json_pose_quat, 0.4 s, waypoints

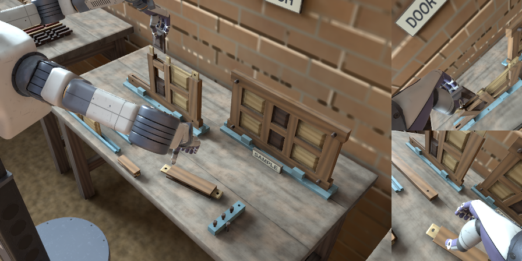R 368 -416 94, -11 20 -97, 99 11 -9, 65, tips 15 7 124, 21 87 126, 4 87 125, -12 88 121, -27 88 109. L 658 -130 357, -4 1 -100, -93 36 4, 13, tips 15 -31 124, 21 -59 125, 4 -58 125, -13 -57 121, -27 -56 109. Base. Camera -447 -1008 1098, 63 41 -66, 55 -84 1
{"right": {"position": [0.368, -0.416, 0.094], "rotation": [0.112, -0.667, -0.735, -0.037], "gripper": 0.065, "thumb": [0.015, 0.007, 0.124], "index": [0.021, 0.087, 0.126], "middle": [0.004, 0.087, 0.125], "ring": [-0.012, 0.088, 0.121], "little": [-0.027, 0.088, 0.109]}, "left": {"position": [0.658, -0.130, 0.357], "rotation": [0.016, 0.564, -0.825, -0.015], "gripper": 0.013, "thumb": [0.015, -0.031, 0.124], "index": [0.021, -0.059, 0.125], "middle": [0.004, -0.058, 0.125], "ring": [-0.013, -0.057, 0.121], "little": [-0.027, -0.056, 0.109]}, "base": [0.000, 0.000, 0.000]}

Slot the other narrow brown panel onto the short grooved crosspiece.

{"right": {"position": [0.345, -0.474, 0.056], "rotation": [0.066, -0.678, -0.730, -0.056], "middle": [0.004, 0.088, 0.125], "ring": [-0.013, 0.088, 0.121], "little": [-0.027, 0.090, 0.109]}, "left": {"position": [0.658, -0.131, 0.358], "gripper": 0.000, "thumb": [0.014, -0.042, 0.120], "index": [0.021, -0.053, 0.123], "middle": [0.004, -0.055, 0.124], "ring": [-0.012, -0.055, 0.121], "little": [-0.027, -0.057, 0.109]}}
